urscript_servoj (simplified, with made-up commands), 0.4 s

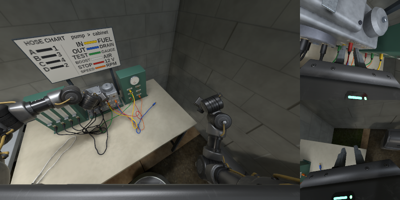R joints 16 2 12 121 -35 -102 61, 548 -337 186, 57 -23 -79, -60 -77 -21, 25. L joints 65 52 -79 107 -50 -47 161, 619 327 167, 67 1 -74, 46 -79 41, 25. Torso joints 873. Base. Head 0 48. Camera 130 0 717, 67 0 -74, 0 -100 0
right: servoj([0.2794, 0.0399, 0.2101, 2.1203, -0.6046, -1.7862, 1.0676])
right: rq_move(196)
left: servoj([1.1356, 0.9111, -1.3724, 1.8692, -0.8754, -0.8274, 2.8035])
left: rq_move(196)
set_torso([0.873])
set_base([0.000, 0.000, 0.0000])
set_head([0.0010, 0.8384])

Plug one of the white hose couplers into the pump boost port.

right: servoj([0.2791, 0.0434, 0.2064, 2.1155, -0.6064, -1.7828, 1.0743])
left: servoj([1.0300, 0.9069, -1.0738, 2.0373, -1.2624, -0.8791, 3.0194])
set_base([0.000, 0.000, -0.0003])
